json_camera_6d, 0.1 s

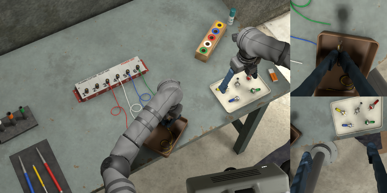R 344 -55 1614, 0 48 88, 89 -40 21, 124. L 88 104 1761, 0 48 88, 86 44 -24, 5. Camera 1624, 0 -48 -88
{"right": {"position": [0.344, -0.055, 1.614], "rotation": [-0.452, -0.781, 0.430, 0.892, -0.398, 0.214], "gripper": 0.124}, "left": {"position": [0.088, 0.104, 1.761], "rotation": [0.506, -0.758, 0.413, 0.863, 0.443, -0.243], "gripper": 0.005}}

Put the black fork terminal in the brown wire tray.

{"right": {"position": [0.344, -0.055, 1.614], "rotation": [-0.452, -0.781, 0.430, 0.892, -0.398, 0.214], "gripper": 0.124}, "left": {"position": [0.088, 0.104, 1.761], "rotation": [0.506, -0.758, 0.413, 0.863, 0.443, -0.244], "gripper": 0.032}}
